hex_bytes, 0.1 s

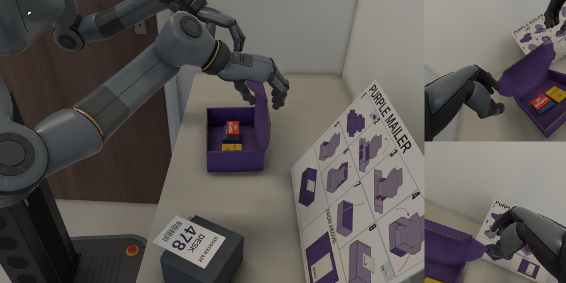R 99 370 663, 30 93 23, 95 -28 -13, 31, tips 16 23 124, 26 71 124, 6 71 124, -15 72 121. L 32 398 969, 19 96 -21, -96 22 17, 32, tips 17 -23 123, 26 -71 125, 6 -72 125, -15 -71 121. Base. Camera 1394, -1 59 81, 100 2 0

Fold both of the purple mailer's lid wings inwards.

8028097FF8118077FFABA8008008008008008008008008008008008008027017FA842825714A8C800800800800800800800800800800800800800800800
